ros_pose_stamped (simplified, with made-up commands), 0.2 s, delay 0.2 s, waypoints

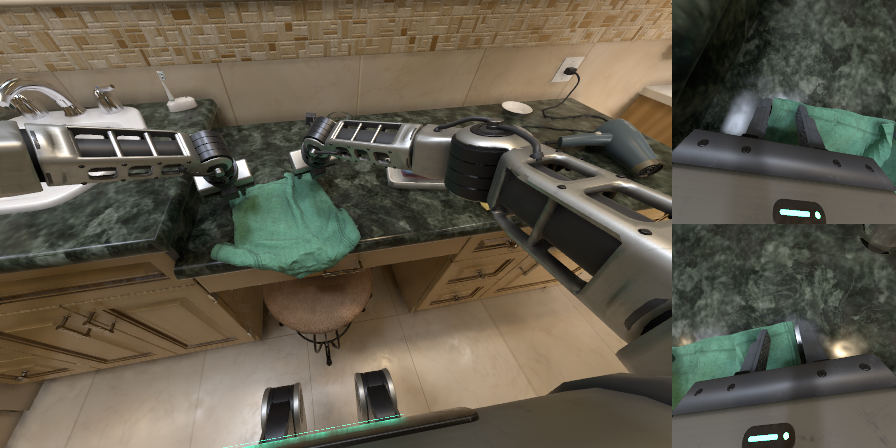R 662 -5 17, 56 19 -81, 31 -95 0, 41. L 599 191 17, 48 15 -86, 31 -95 0, 35. Base. Head -8 50. Camera 115 -11 430, 64 -9 -77, -14 -99 0
right_pose: {position: {x: 0.6622, y: -0.0050, z: 0.0174}, orientation: {x: -0.939, y: -0.151, z: -0.306, w: 0.050}}
right_gripper: {position: 0.0409}
left_pose: {position: {x: 0.5993, y: 0.1908, z: 0.0173}, orientation: {x: -0.954, y: -0.150, z: -0.257, w: 0.040}}
left_gripper: {position: 0.0346}
base: {forward: 0.0000, left: 0.0000, turn_left: 0.000}
head: {pan: -0.139, tilt: 0.873}

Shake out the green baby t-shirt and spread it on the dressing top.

right_pose: {position: {x: 0.6620, y: -0.0053, z: 0.0142}, orientation: {x: -0.940, y: -0.147, z: -0.304, w: 0.047}}
right_gripper: {position: 0.0349}
left_pose: {position: {x: 0.5990, y: 0.1915, z: 0.0148}, orientation: {x: -0.955, y: -0.145, z: -0.254, w: 0.041}}
left_gripper: {position: 0.0345}
base: {forward: 0.0000, left: -0.0001, turn_left: 0.000}
head: {pan: -0.140, tilt: 0.875}
